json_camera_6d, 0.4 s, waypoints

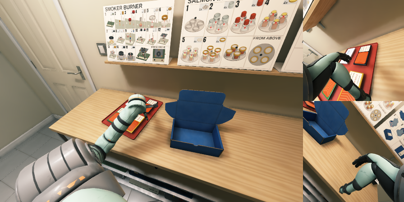R 479 233 228, 7 74 67, 25 -66 71, 70, tips 13 -2 104, 18 80 106, 4 80 105. L -41 67 671, 22 67 70, 30 64 -71, 81, tips 13 19 98, 18 -98 99, 3 -99 100. Base. Head 43 34. Camera 570, -6 -79 -61
{"right": {"position": [0.479, 0.233, 0.228], "rotation": [-0.966, -0.117, 0.232, 0.250, -0.659, 0.709], "gripper": 0.070, "thumb": [0.013, -0.002, 0.104], "index": [0.018, 0.080, 0.106], "middle": [0.004, 0.080, 0.105]}, "left": {"position": [-0.041, 0.067, 0.671], "rotation": [0.929, -0.366, 0.059, 0.297, 0.641, -0.708], "gripper": 0.081, "thumb": [0.013, 0.019, 0.098], "index": [0.018, -0.098, 0.099], "middle": [0.003, -0.099, 0.100]}, "base": [0.000, 0.000, 0.000], "head": [0.758, 0.600]}

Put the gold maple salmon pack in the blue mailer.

{"right": {"position": [0.479, 0.233, 0.228], "rotation": [-0.966, -0.117, 0.232, 0.250, -0.659, 0.709], "gripper": 0.070, "thumb": [0.013, -0.002, 0.104], "index": [0.017, 0.081, 0.106], "middle": [0.004, 0.081, 0.105]}, "left": {"position": [-0.082, 0.067, 0.704], "rotation": [0.707, -0.617, 0.346, 0.678, 0.453, -0.578], "gripper": 0.081, "thumb": [0.012, 0.019, 0.099], "index": [0.018, -0.098, 0.098], "middle": [0.003, -0.099, 0.100]}, "base": [0.000, 0.000, 0.000], "head": [0.758, 0.599]}
